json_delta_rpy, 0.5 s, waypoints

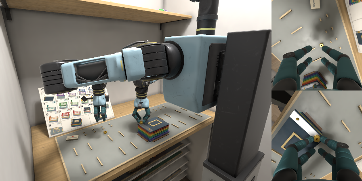R 352 52 95, 0 0 -100, 69 72 0, 13, tips 19 -14 131, 19 15 131, -19 11 130, -19 -11 129. L 456 253 127, 0 0 -100, 87 -49 0, 24, tips 18 20 131, 19 -20 131, -19 -20 131, -19 20 131. Base. Camera -256 520 501, 78 -55 -29, -58 -81 -1

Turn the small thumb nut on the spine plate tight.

{"right": {"position": {"x": -21.3, "y": -4.7, "z": -3.5}, "rotation": {"roll": 0.0, "pitch": -0.3, "yaw": -74.3}, "grip": 0.00, "thumb": {"thumb_x": 0.0, "thumb_y": 4.7, "thumb_z": -1.2}, "index": {"index_x": 0.0, "index_y": -7.4, "index_z": -2.1}, "middle": {"middle_x": 0.0, "middle_y": -3.5, "middle_z": -1.1}, "ring": {"ring_x": 0.0, "ring_y": 3.1, "ring_z": -1.1}}, "left": {"position": {"x": 0.5, "y": -0.1, "z": -0.2}, "rotation": {"roll": 0.1, "pitch": 0.0, "yaw": 0.0}, "thumb": {"thumb_x": 0.0, "thumb_y": -0.1, "thumb_z": 0.0}, "index": {"index_x": 0.0, "index_y": 0.1, "index_z": 0.1}, "middle": {"middle_x": 0.0, "middle_y": 0.1, "middle_z": 0.0}, "ring": {"ring_x": 0.0, "ring_y": -0.1, "ring_z": 0.7}}, "base": {"forward": 0.1, "left": 0.0, "turn_left": 0.0}}
